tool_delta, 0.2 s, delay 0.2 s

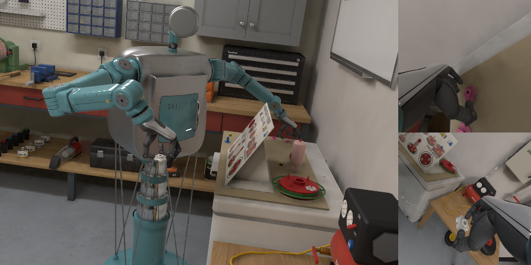R -66 455 1156, 0 100 0, 99 0 11, 19, tips 17 22 106, 17 69 108, 7 43 68. L 556 661 2175, 0 100 0, -98 0 -20, 31, tips 15 -15 107, 16 -79 107, 6 -44 74. Base. Camera 682, 3 29 96, 99 -10 0

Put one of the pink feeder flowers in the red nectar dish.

R500500500500500500498t500501499i501498499m500500500 L501499516500500499500t501500500i500500500m500500500 B500500500
